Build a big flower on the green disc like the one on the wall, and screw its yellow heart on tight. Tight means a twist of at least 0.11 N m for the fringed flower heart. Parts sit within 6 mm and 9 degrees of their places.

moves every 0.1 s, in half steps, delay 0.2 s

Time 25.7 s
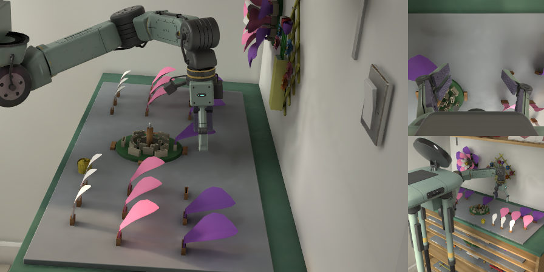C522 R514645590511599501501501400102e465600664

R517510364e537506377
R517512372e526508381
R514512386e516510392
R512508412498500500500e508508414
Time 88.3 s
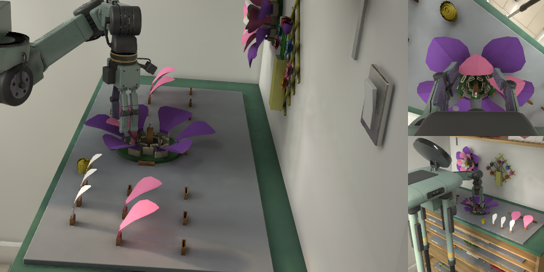C522 R462646619500600501449499586073e431604702

R502470498500496500500e496478494
R504456484500484500500e502458482
R511450466500468500509e511440468
R519466436502440498500e537438447
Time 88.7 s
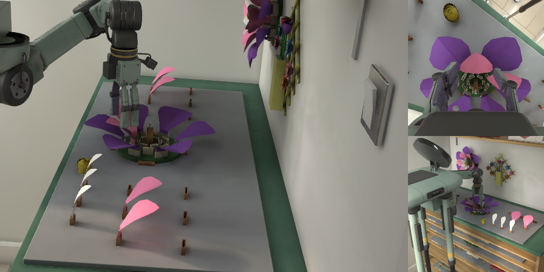C522 R462642619500600501447499585073e431602701

R526486413502414498500e567458429
R528498397502398500500e588478416
R530500393500394500500e592498408
R530500391502390498500e590506400
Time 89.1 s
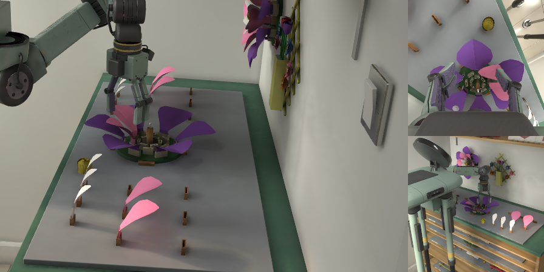C522 R467636601499600502409499541082e444590686

R530502389502390498500e582510396
R530506389502390500500e568508395
R530512393500392500500e554508399
R530516393500392500500e546512401
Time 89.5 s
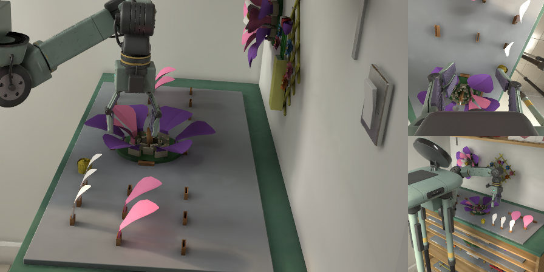C522 R473636581498600504404499472082e458590669

R530520389500390500500e536508401
R530520393500394500500e532518405
R530518401500400500500e522510410
R522516424500424500500
